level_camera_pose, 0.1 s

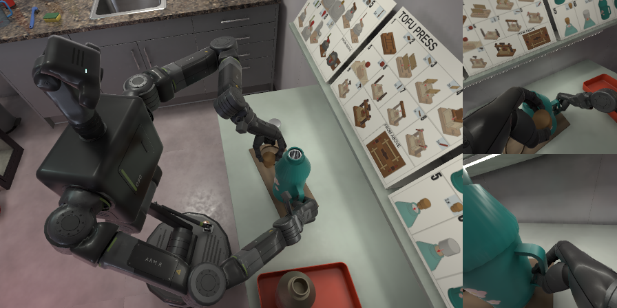R 191 954 453, -12 71 70, 98 0 17, 0, tips 14 39 123, 23 47 125, 6 49 125, -10 41 61, -21 40 55. L 73 727 495, 5 94 -34, -99 0 -13, 35, tips 15 -20 124, 24 -69 125, 6 -71 125, -10 -42 56, -22 -42 51. Base. Camera 1849, -5 82 58, 100 7 0
R548738363488571570598500517000t500500500i500500500m500500500r500500500l500500500 L518682374505594466401500487035t500500500i500500500m500500500r500500500l500500500 B500500500

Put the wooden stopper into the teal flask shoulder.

R548739363t500504499i501502500m500499499 L524676381506594466402500482020t501489498i499505499m500506498
